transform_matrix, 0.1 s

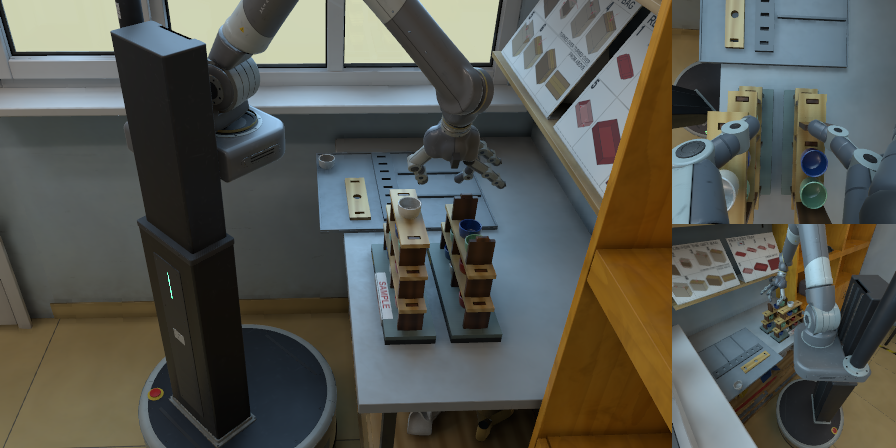R 306 -431 279, 29 29 -91, 72 -69 1, 58, tips 0 -41 176, 30 124 157, 0 40 178, -30 124 157. Base. Camera -738 -1117 1015, 59 57 -58, 70 -71 1
matrix: 0.627 0.721 0.294 0.306 0.660 -0.693 0.290 -0.431 0.413 0.012 -0.911 0.279; gripper: 0.058; thumb: 0.000 -0.041 0.176; index: 0.030 0.124 0.157; middle: 0.000 0.040 0.178; ring: -0.030 0.124 0.157
base: 0.000 0.000 0.000

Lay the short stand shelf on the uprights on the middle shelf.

matrix: 0.643 0.728 0.239 0.324 0.684 -0.686 0.249 -0.373 0.345 0.003 -0.939 0.268; thumb: 0.000 -0.042 0.176
